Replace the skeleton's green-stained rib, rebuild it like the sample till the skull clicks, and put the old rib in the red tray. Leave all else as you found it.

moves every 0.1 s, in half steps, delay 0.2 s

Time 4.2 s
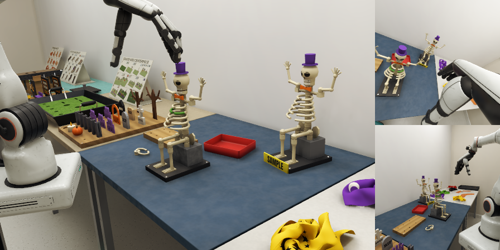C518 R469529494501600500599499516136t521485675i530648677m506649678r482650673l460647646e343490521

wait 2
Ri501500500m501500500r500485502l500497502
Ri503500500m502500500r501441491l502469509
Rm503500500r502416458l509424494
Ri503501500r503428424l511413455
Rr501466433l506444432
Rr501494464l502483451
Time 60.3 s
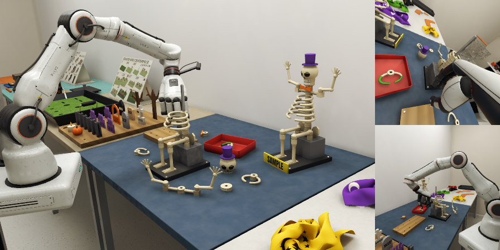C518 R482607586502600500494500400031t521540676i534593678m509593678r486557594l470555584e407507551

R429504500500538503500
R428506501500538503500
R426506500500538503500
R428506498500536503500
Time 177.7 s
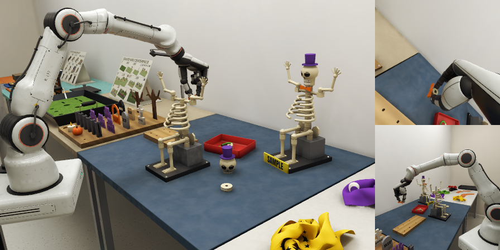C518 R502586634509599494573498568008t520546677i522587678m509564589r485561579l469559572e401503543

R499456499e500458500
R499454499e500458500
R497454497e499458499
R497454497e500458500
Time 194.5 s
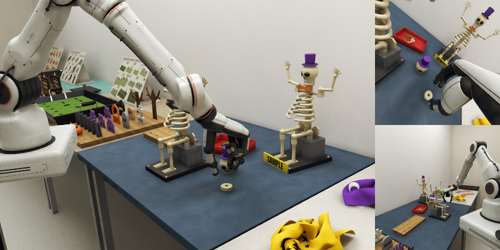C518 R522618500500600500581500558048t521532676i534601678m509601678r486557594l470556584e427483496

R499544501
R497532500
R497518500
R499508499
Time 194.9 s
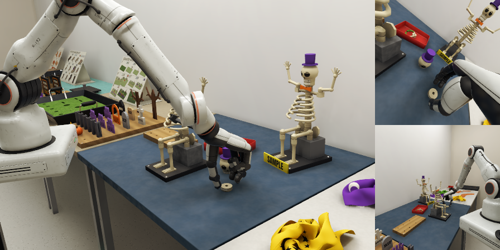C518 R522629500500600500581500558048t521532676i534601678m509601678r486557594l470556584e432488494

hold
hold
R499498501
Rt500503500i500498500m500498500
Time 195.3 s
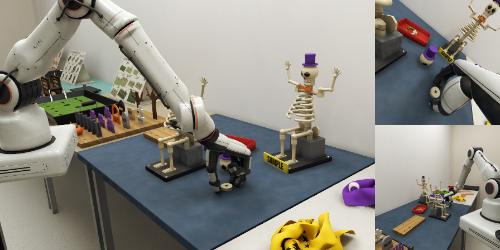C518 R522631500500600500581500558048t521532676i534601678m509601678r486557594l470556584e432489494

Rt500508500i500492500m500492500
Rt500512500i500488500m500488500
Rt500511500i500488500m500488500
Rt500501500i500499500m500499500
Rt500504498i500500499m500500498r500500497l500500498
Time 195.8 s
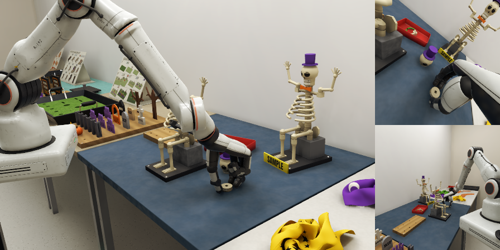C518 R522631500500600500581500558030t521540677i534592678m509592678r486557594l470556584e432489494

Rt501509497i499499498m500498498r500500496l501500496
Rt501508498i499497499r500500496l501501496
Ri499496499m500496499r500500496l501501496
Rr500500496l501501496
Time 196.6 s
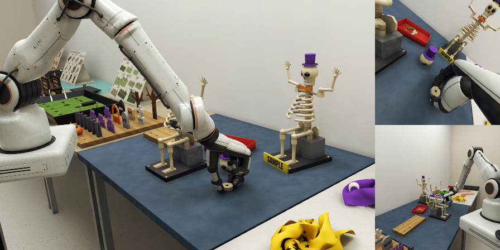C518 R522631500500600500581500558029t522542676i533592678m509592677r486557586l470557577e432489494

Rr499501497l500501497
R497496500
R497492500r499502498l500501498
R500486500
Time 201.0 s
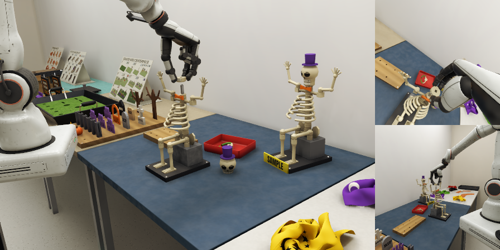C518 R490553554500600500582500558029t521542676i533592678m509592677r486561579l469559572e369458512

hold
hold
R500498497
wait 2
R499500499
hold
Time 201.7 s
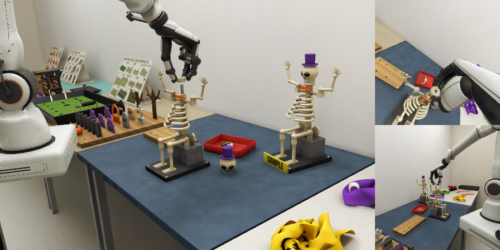C518 R490553554500600500582500558029t521542676i533592678m509592677r486561579l469559572e369458512

hold
R499502499
R501504499
R501506499
R501506499
R500508497
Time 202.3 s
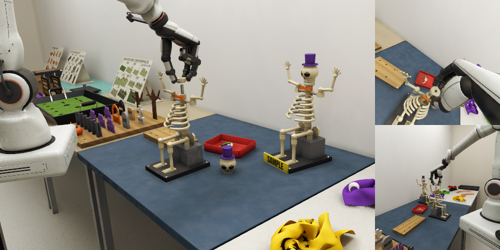C518 R491554554500600500582500558029t521542676i533592678m509592677r486561579l469559572e370458512

R500508497500502500500
R499510499
R497510500
R499510499
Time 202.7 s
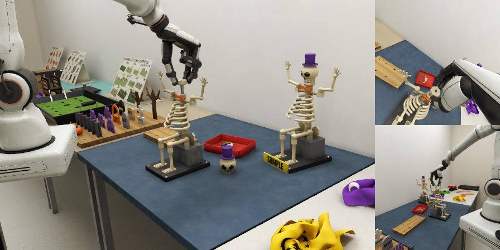C518 R491556554500600500582500557029t521542676i533592678m509592677r486561579l469559572e371458512

R499508499
hold
R499500499
hold
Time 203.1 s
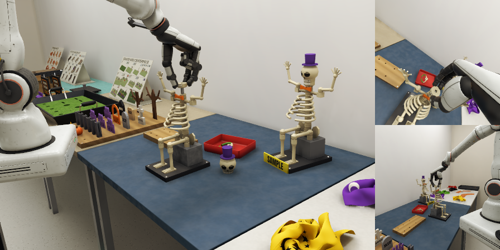C518 R491558554500600500582500557029t521542676i533592678m509592677r486561579l469559572e371459512

hold
R499514499
R499528499
R499528499
R499520499
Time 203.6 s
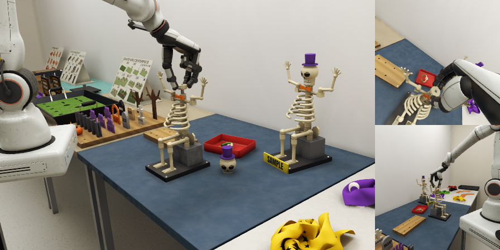C518 R491562554500600500582500557029t521542676i533592678m509592677r486561579l469559572e373459512

R499510499
R499502499
hold
hold
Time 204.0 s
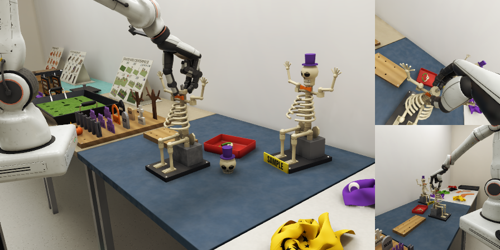C518 R491564554500600500582500557028t521542676i533591677m509592677r486561579l469559572e374459512

Rt500506499i500498500m500497500
Rt500502500i500499500m500499500
R500498500t500499500i500501500m500501500
Rt500499500i500501500
R500500500t500498500i500502500m500502500
R500496500t500498500i500503500m500503500
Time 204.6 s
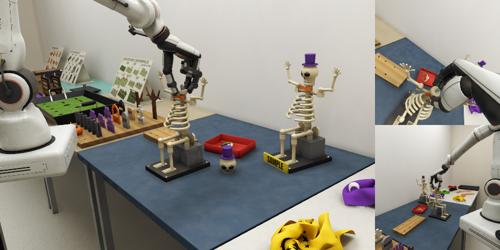C518 R491564554500600500582500557031t521540677i534592678m509593677r486561579l469559572e374459512

R501476499t500493500i500506500m500506500r500499502l500499502
R503456500t500488500i500512500m500511500r500496504
R516446504500498500500t500484500i500516500m500515500r500497509l501497507
R534448507500496500500t500486500i500514500m500514500r500499506l501498505
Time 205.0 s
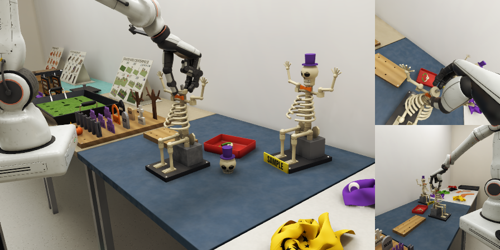C518 R492561554500600500582500557040t521536677i534597678m509597677r486560580l469559573e372459512

R567470510500484500500r500500504l501497505
R592498512500472500500r500500503l501498504
R601526506500468503500
R599540496501468501500r500500503
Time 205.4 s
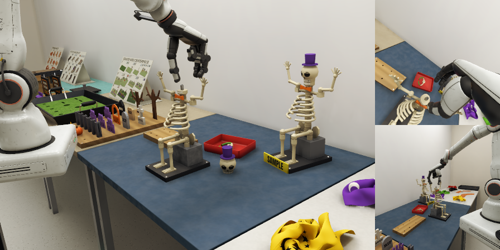C518 R502552556500600500577500564071t521520677i534613678m509613678r486557588l469555579e386460514

R590554485503468497500r500500503l501501502
R580564473503468497500r500500503
R562570459504468498500r500500503l500501502
R545576446503468497500
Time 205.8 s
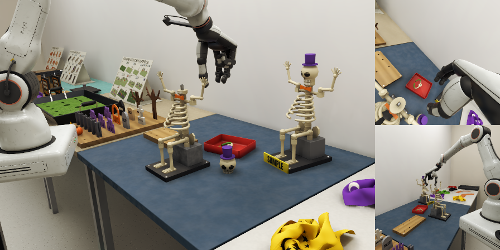C518 R525564554499600499555501583072t521520677i534613678m509613678r486557592l470555583e413471515

R520582434501468499500
R496580431501468499500
R479580434501468499500
R469582442500470500500
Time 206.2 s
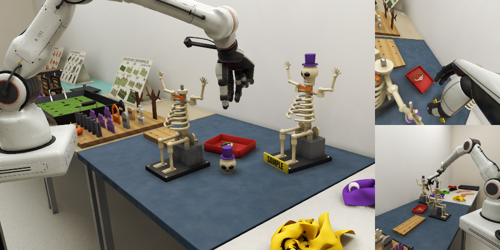C518 R531582541500600500532500595072t521520677i534613678m509613678r486557594l470555584e428482510

R476578464500482500500
R488566486499494501500
R494546497499498501500
R499526499
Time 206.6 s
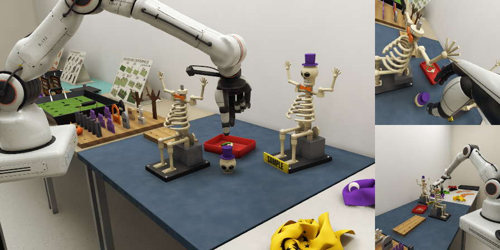C518 R527597532501600501518499598072t521520677i534613678m509613678r486557594l470555584e434488506

R499510499
hold
hold
hold
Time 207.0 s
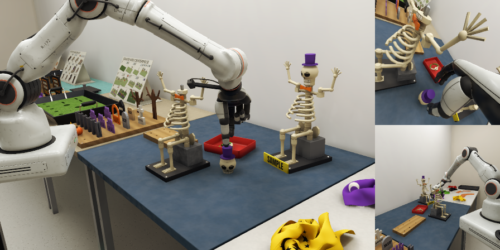C518 R527603532500600500517500598072t521520677i534613678m509613678r486557594l470555584e435490506

hold
R499518501
R500540503500498500500
R501556501
R500558500500498500500
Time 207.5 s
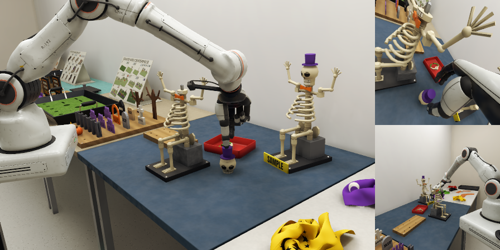C518 R527608533500600500517500599072t521520677i534613678m509613678r486557594l470555584e437492506

R497558500
R497554500
R497540500
R499524499
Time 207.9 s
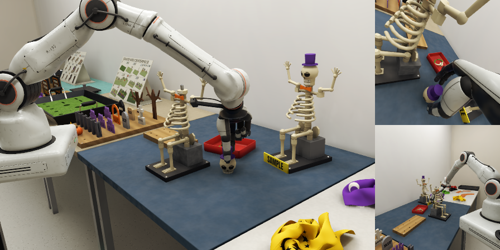C518 R527621533499600500516500599072t521520677i534613678m509613678r486557594l470555584e442499506

R499512499
hold
hold
hold
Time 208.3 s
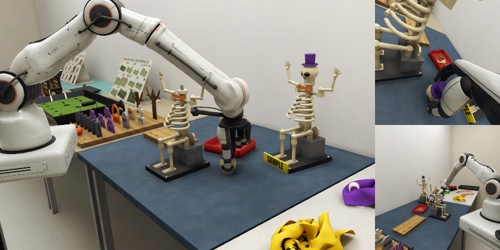C518 R527624533500600500516500599072t521520677i534613678m509613678r486557594l470555584e443501506

hold
Rt500503500i500497500m500498500
Rt500509500i500492500m500492500
Rt500512500i500488500m500488500
Rt500512500i500489500m500489500
Rt500510500i500489500m500489500
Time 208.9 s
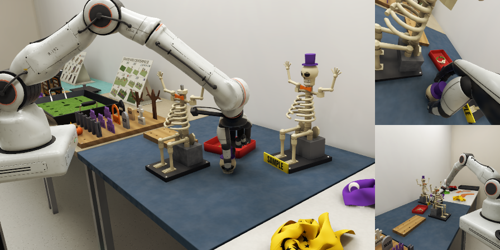C518 R527624533500600500516500599057t521527677i534606678m509606678r486557594l470555584e443501506

Rt500501499i499500500m500501500r500500499
R497500500t501509498i499497499m500498499r500500497l500501498
Rt502520495i499493498m500494497r500500496l501501496
Rt502523495i499489498m499490497r500500496
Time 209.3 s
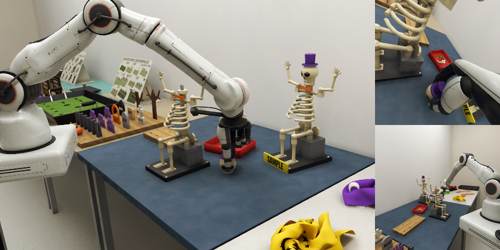C518 R527624533500600500516500599048t521532676i533601678m509601678r486557592l469556583e443501506

Rt502524495i499486498m499488497r500500496l501501496
Ri499486497r500500496l501501497
Rr500500496l501501497
Rt502524494r500501496l500501497
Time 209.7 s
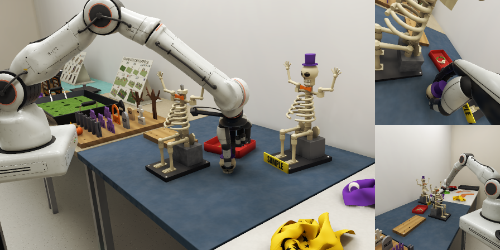C518 R527624533500600500516500599045t521533676i534600678m508599677r486557587l470557578e443501506

hold
Ri498487497r499501496l500501497
hold
Rr499501497l500501497
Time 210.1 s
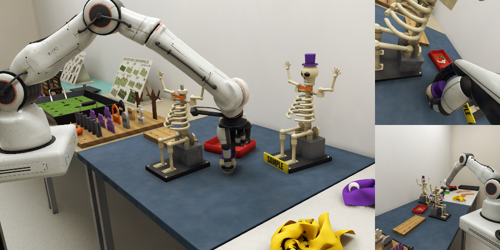C518 R527624533500600500516500599045t521533676i534600678m508599677r486558584l470558575e443501506

R499496499
R500494500r500502498
R500488500
R497484500
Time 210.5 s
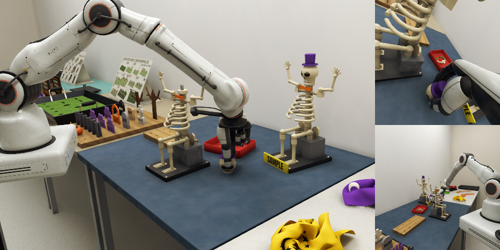C518 R527624533500600500516500599045t521533676i534600678m508599677r486559581l469559573e443500506

R497484500r500502499
R499486499
R500488500t503522495i498485497m501491498
hold
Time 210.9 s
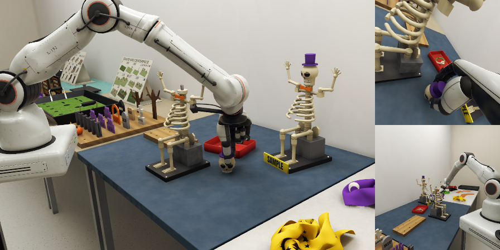C518 R527621532500600500516500599041t521536676i534600678m508596677r486561579l469559572e442499506

R497496500
R497496500
hold
hold
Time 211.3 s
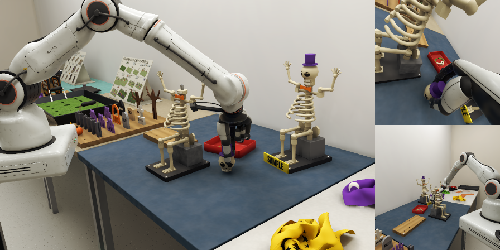C518 R527620533500600500516500599041t521535676i534599678m509596678r486561579l469559572e441499506

R499504499
R499510499
R499510499
R499506501
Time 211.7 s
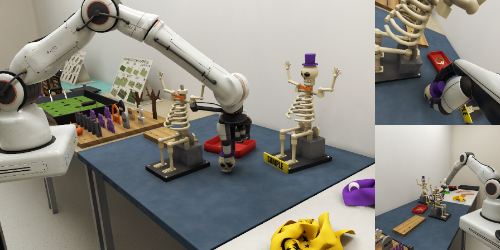C518 R527622533500600500516500599041t521535676i534599678m509596678r486561579l469559572e442499506

R497504500
hold
hold
R497502500t501517497i498489498m500494498
